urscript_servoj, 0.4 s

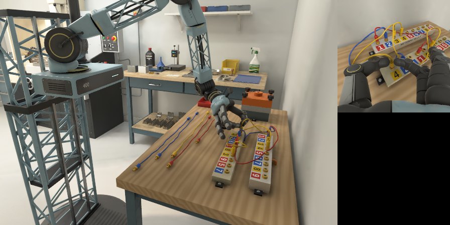R joints -23 60 14 106 74 -69 71, 758 205 950, 71 -53 -46, -60 -80 0, 9, tips 0 -22 159, 30 98 175, 0 10 162, -30 97 175. Torso joints 649. Base. Camera 775 -762 1350, -32 88 -35, 94 34 0
servoj([-0.4100, 1.0477, 0.2495, 1.8486, 1.2909, -1.2125, 1.2312])
rq_move(241)
set_thumb([0.000, -0.022, 0.159])
set_index([0.030, 0.098, 0.175])
set_middle([0.000, 0.010, 0.162])
set_ring([-0.030, 0.097, 0.175])
set_torso([0.649])
set_base([0.000, 0.000, 0.0000])

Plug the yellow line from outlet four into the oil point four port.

servoj([-0.4029, 1.0365, 0.2492, 1.8446, 1.2936, -1.2047, 1.2133])
rq_move(214)
set_thumb([0.000, -0.027, 0.157])
set_index([0.030, 0.123, 0.159])
set_middle([0.000, 0.021, 0.160])
set_ring([-0.030, 0.122, 0.159])
